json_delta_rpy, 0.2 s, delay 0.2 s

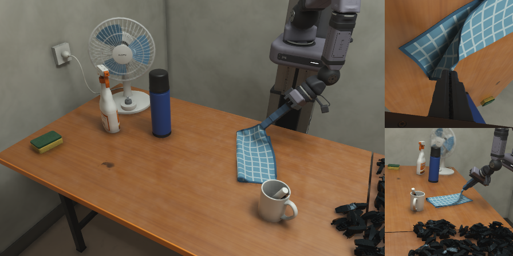R 401 -6 86, 37 -59 -71, 87 -5 50, 2. Camera 1369 213 707, -73 -40 -56, -48 88 1

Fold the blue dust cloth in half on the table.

{"arm": {"position": {"x": -0.1, "y": 0.0, "z": -0.1}, "rotation": {"roll": -0.4, "pitch": 0.3, "yaw": 0.1}, "grip": 0.03}}
